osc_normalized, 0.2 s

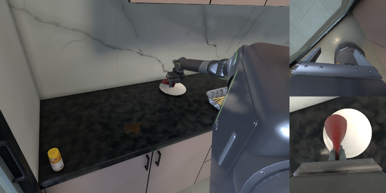R 363 -762 892, 20 -28 -94, -82 -57 0, 7. L 425 234 754, 0 0 -100, 0 -100 0, 110. Camera 227 294 1512, 24 -78 -57, -94 -34 8

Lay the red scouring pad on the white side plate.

[-0.066, -0.198, 0.000, 0.000, 0.000, 0.000, 0.90, 0.000, 0.000, 0.000, 0.000, 0.000, 0.000, -1.00]
